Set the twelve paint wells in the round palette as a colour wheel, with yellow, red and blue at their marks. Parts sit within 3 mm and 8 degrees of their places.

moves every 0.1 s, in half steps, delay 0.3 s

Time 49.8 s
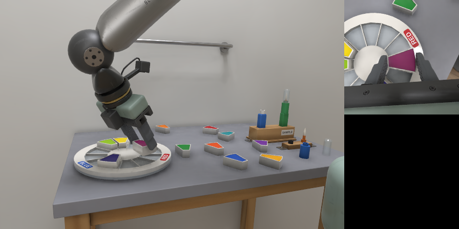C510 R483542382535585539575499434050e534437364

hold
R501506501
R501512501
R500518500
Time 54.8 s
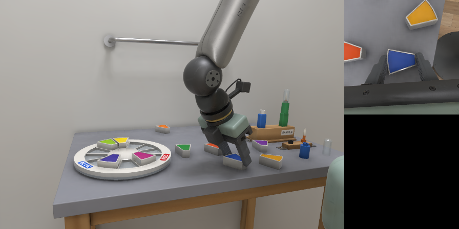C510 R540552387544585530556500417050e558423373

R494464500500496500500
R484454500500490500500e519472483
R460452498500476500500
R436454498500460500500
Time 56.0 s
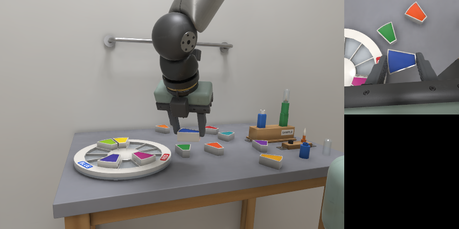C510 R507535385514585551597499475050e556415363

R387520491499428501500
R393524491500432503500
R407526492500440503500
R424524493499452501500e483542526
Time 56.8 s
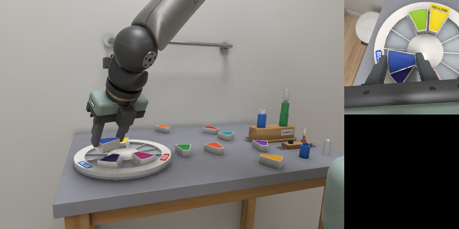C510 R461541381464585538573500569050e546429369

hold
hold
R503506500
R501514499
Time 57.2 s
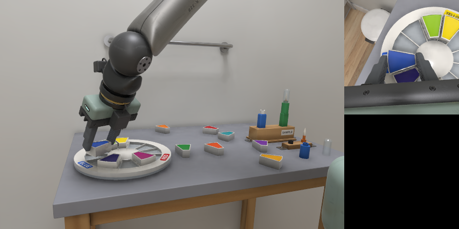C510 R458542381461585536568500574050e546431370

R500520500
R500522500
R500520500
R500516500
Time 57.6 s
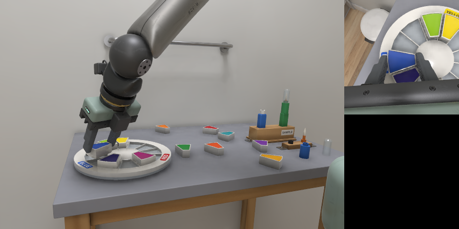C510 R458544381461585536568500574050e545432371

R500512500
R500508500
R501504501
hold
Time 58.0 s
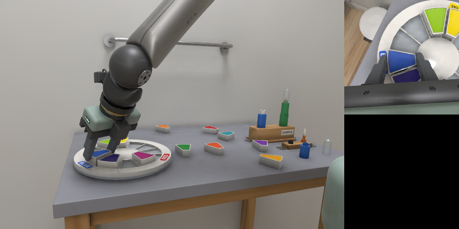C510 R458548381461585536568500574050e543435372

R501502501500500500500
hold
hold
R501504501500500500514
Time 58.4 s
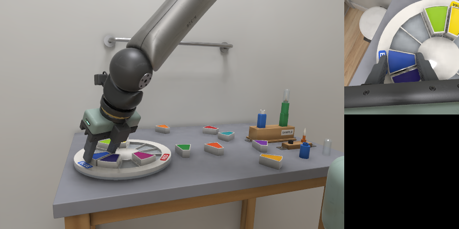C510 R458549381461585536568500574050e543435372

hold
hold
hold
R499498499
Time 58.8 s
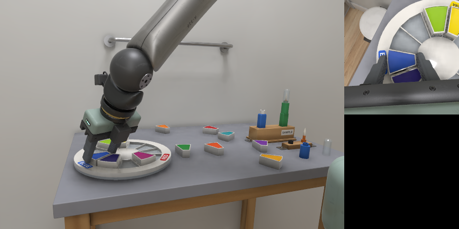C510 R458550381461585536568500574064e543435372

R499490499
R500482500
R502472506
R506466516500500500497
R515464541
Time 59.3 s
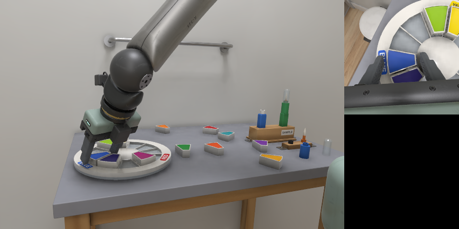C510 R458549381461585536567500574064e543435372

R524466567501498501500
R533470594501496501500
R539478607501496501500
R541482616
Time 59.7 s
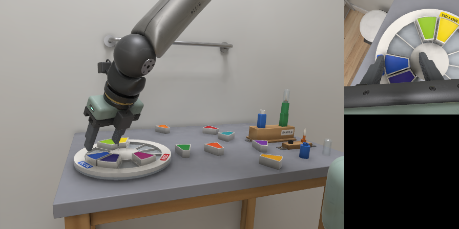C510 R459542385461585536567500574061e548430372

R543486617503498503500
R543494617503496503500e554518543
R543500617501496501500
R541504619501498501500
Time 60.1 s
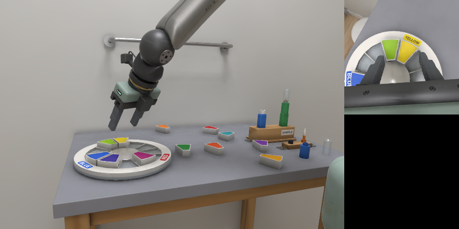C510 R468536408459584536566500575061e559427377

R541510616503498503500
R541518616503496503500
R542526613503496503500
R537528598
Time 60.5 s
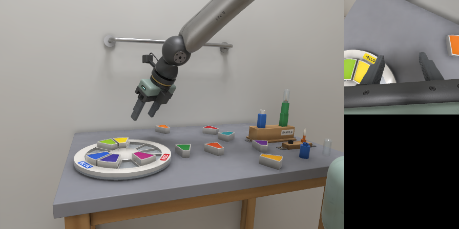C510 R478536434457583536564500577061e571434387

R529526578501498501500
R517518549
R508512525
R501504507
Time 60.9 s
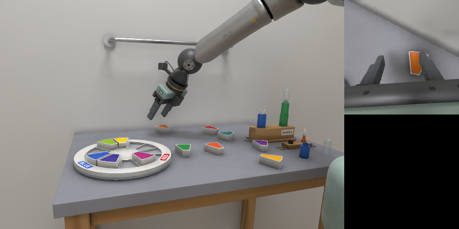C510 R487541459455582536562500578061e582449398

hold
R500500500
hold
hold
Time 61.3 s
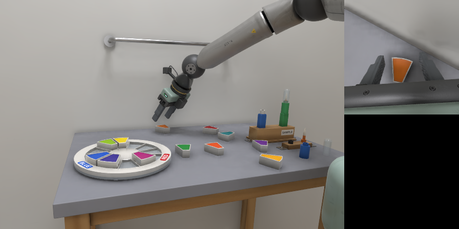C510 R489544466454581536562500579061e585456401

R499508499
R497516500
R497524500
R500528500501498501500
R500524500
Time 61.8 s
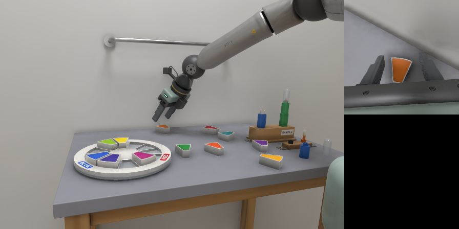C510 R489545466454581536562500579061e584456401

R501518501500500500500
R500510500
R500506500500500500460
R500502500500500500460
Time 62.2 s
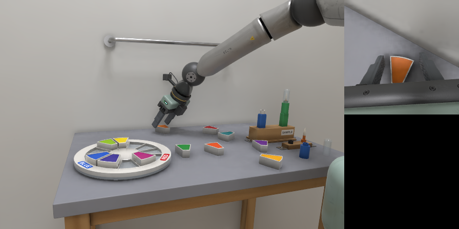C510 R489550466453581536561500579061e583459402

R500500500500500500460
hold
hold
hold
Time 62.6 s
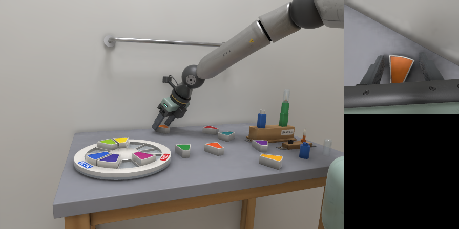C510 R489552466453581536561500579061e583460402

R500500500500500500490
R500500500500500500490
R500498500500500500490
R500490500
R500478500500502500500
R502464496500504500500
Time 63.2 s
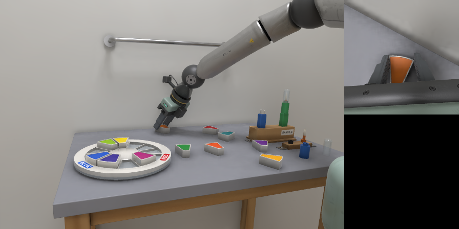C510 R489552466453581536561500579042e583460402

R499454487500508500500
R498454467500522500500
R493458447499536499500
R493470434500544497500e403396418
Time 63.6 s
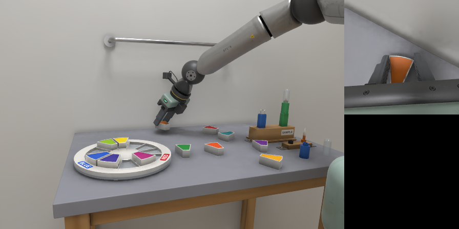C510 R489547465454581537563500578042e583457401

R497482430500550497500e398414409
R495486425500556500500e414442418
R496490418500562500500
R495496410500566500500
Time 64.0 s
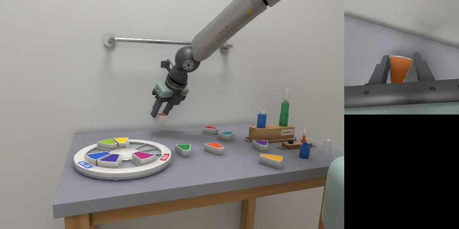C510 R488539455464581547579500561042e570437389

R494504406500566500500
R494512406499566499500
R494518406499566499500
R495522413499560499500
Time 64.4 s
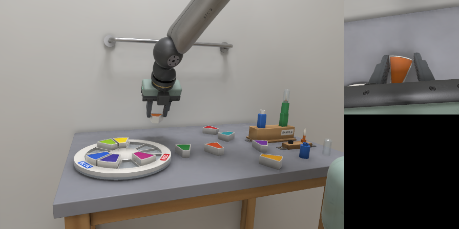C510 R487536437488581558598501520042e553427373

R496524426499550499500
R498522446499536499500
R498516470499520499500
R499508487500510500500
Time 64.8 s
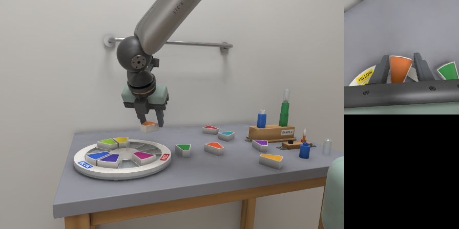C510 R486539417516581557596501472042e540431365

hold
hold
hold
R500506500
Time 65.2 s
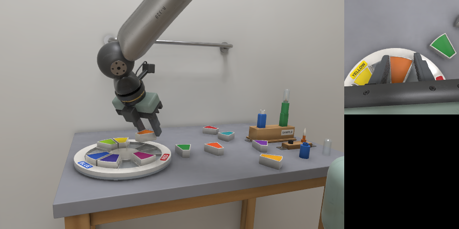C510 R485542409527581552589500454042e535435363

R501512501
R500520503
R500522500
R499520499
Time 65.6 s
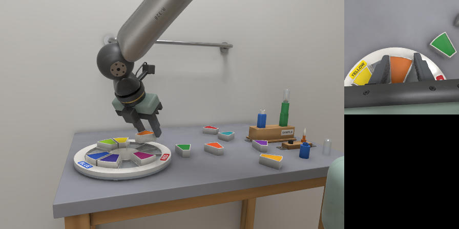C510 R485543409527581552589500454042e535435363

R500516500
R500514500
R500510500
hold
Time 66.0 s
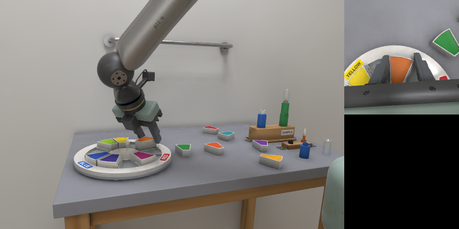C510 R485548410527581553589500454042e533438364

hold
R500502500500500500518
hold
hold
hold
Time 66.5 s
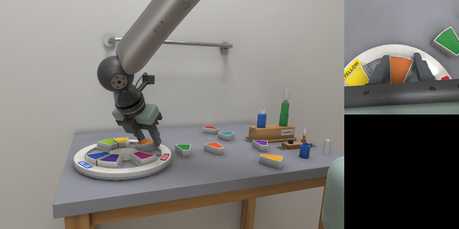C510 R485549410527581552589500454042e533439364

R500494500
R500486500
R503478503
R505470506
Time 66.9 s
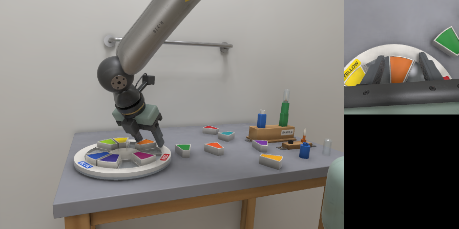C510 R485550410527581552589500454060e533439364

R520464520500502500504
R537462539500504500500
R556468560499508501500
R572474575497508500500
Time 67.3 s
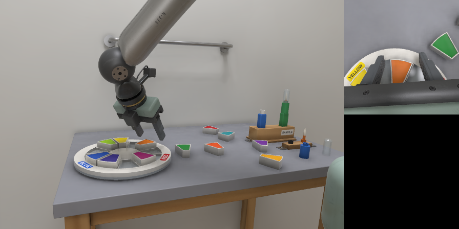C510 R486544411527581552589500454060e535436364

R582482583499510499500
R583490584500510500500
R583494584500510500500
R584500586499510501500
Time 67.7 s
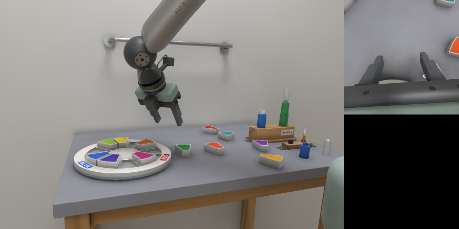C510 R500537425530581550586500449064e544430368

R583512584499510501500
R583522584500510500500
R575526578500508500500
R563528565500506500500
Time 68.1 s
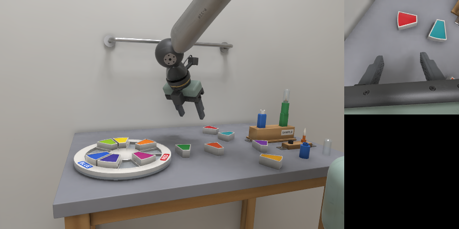C510 R519537444533582547582500442064e554429375

R546522545500504500500
R524514524
R509508510501502501500
hold
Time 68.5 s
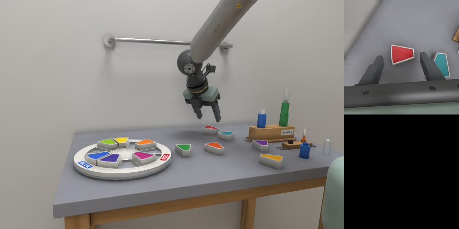C510 R535543459536582544578499438064e561435384

R500500500500500500500
hold
hold
R497508500
R497518500
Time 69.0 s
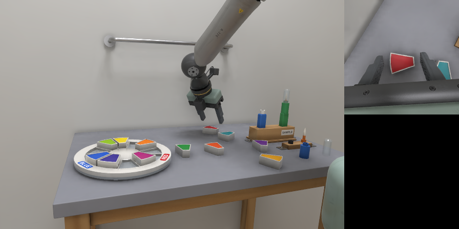C510 R537544461536582544577500437064e562437386

R499526501
R500528500
R500524500
R500518500
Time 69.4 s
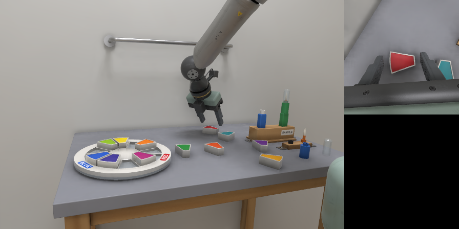C510 R537547462536582544577500437064e562438386

R500510500
R500506500500500500460
R500502500500500500460
R500502500500500500460
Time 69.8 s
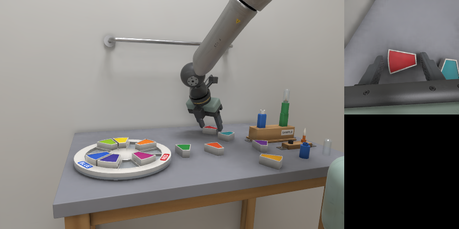C510 R536551461536582544578500437064e560441387

R500500500500500500490
R500498500500500500490
R501490499500500500490
R501478499
R499464499500496500500
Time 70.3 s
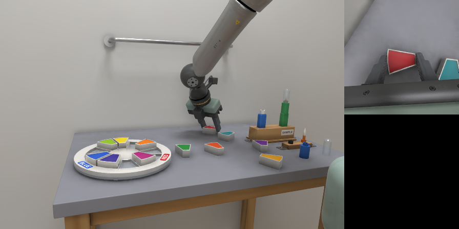C510 R536552462536582544578500437050e560442388

R495456494500490500500
R488454484500476500500
R479460473500462500500
R472472463500448500500
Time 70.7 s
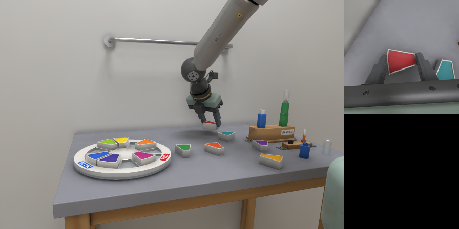C510 R536546461535582545579500439050e562438386

R468484458500436500500
R467488454500432500500
R466488453499432501500
R466490453499432501500e530466479
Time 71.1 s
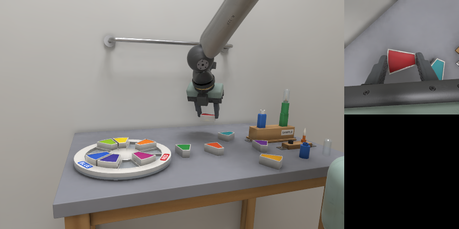C510 R531538455518582554595500468050e565427380

R466490453500432500500e535472488
R465492451500432500500
R465494451500432500500
R466494453499432501500
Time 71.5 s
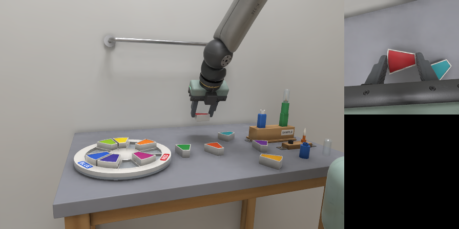C510 R523536444488582556598500521050e570417373

R466494453499430501500
R466496453500430500500
R466498453500432500500
R466500453499432501500
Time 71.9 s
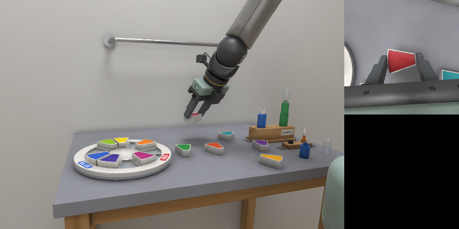C510 R516535433462582542574500567050e580414374

R467502451499430501500
R467502454500432500500
R466504453500432500500
R467506451499432501500
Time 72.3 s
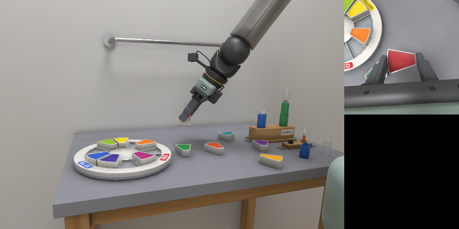C510 R508534422446582516529500596050e589417379

R470506452499432501500
R469508450500432500500
R466510450500432500500
R469510450499432501500e460544522
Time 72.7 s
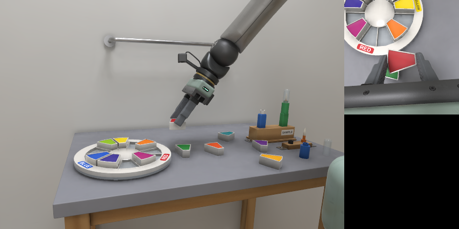C510 R501535411445582486476500597050e587422383

R469510450499432501500e455546519
R470514452500432500500e444546512
R469516453500434500500e437546508
R474516459500444500500e443542502
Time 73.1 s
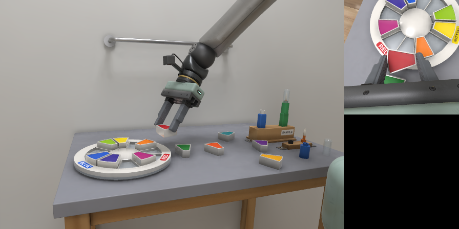C510 R494538400459582460430500571050e579431388

R479516468500456500500
R488512481500472500500
R495508491500486500500
hold
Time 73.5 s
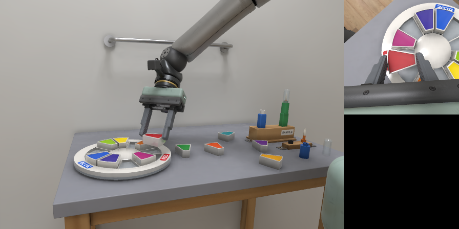C510 R488541390482582446405500531050e567441390

R499500499
R500500500500500500500
R500500500
hold
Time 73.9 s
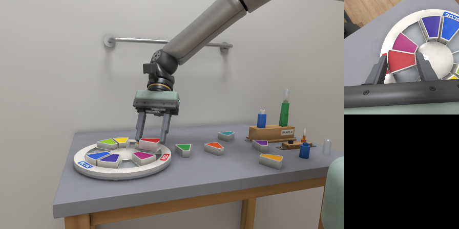C510 R486543388488582444402500522050e562444390

R500504500
R501512501
R501520501
R500522500
R500520500
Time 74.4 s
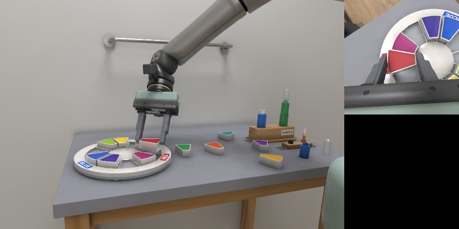C510 R486543388488582444402500522050e562444390

R500518500
R500512500
R500508500
hold
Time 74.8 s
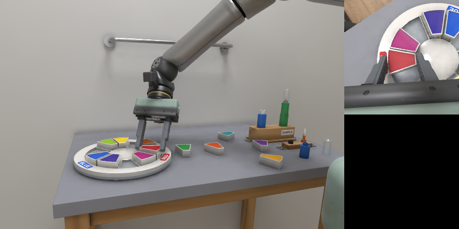C510 R487548388488582444402500522050e561447391

R500502500
hold
hold
R500502500500500500514
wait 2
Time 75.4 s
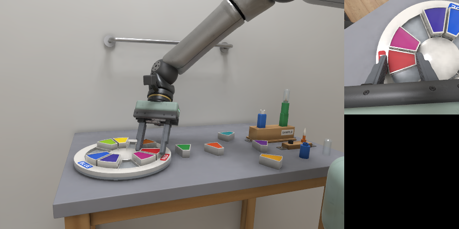C510 R487549388487582444402500522050e561448391

hold
R500496500
R500488500
R503476503500502500500
R510468505500504500500
